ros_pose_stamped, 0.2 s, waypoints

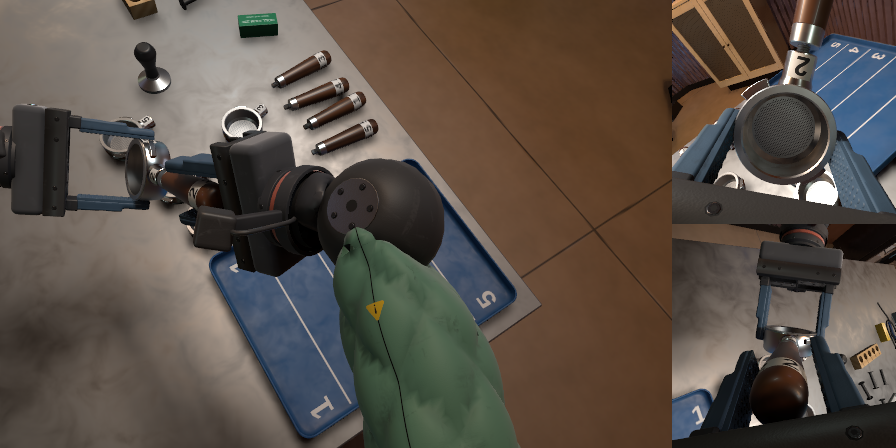R 745 107 305, -35 77 -53, 27 62 73, 42. L 732 211 223, 81 -50 -32, -58 -56 -59, 69. Camera 679 -119 708, 35 26 -90, 76 -65 11
right_pose: {position: {x: 0.7454, y: 0.1071, z: 0.3055}, orientation: {x: -0.046, y: -0.874, z: -0.431, w: 0.221}}
right_gripper: {position: 0.0419}
left_pose: {position: {x: 0.7322, y: 0.2108, z: 0.2225}, orientation: {x: -0.664, y: 0.469, z: -0.580, w: 0.036}}
left_gripper: {position: 0.0692}

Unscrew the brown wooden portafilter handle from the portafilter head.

right_pose: {position: {x: 0.7461, y: 0.1081, z: 0.3076}, orientation: {x: -0.279, y: -0.803, z: -0.419, w: 0.320}}
left_pose: {position: {x: 0.7319, y: 0.2111, z: 0.2235}, orientation: {x: -0.664, y: 0.468, z: -0.582, w: 0.035}}
left_gripper: {position: 0.0597}
